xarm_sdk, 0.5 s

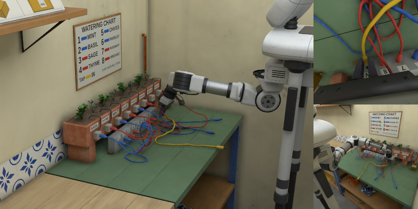R 832 -227 50, 35 2 -94, -1 100 1, 12. Base. Camera -127 1947 928, 39 -86 -33, -91 -41 1
arm.set_servo_cartesian([832.0, -227.3, 49.9, 179.2, 20.7, -179.7])
arm.set_gripper_position(94)
base.move(0.0, 0.0, 0.0)

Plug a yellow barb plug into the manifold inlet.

arm.set_servo_cartesian([850.8, -230.4, 50.1, 179.4, 21.2, -179.3])
arm.set_gripper_position(3)
base.move(-0.1, -0.1, 0.0)
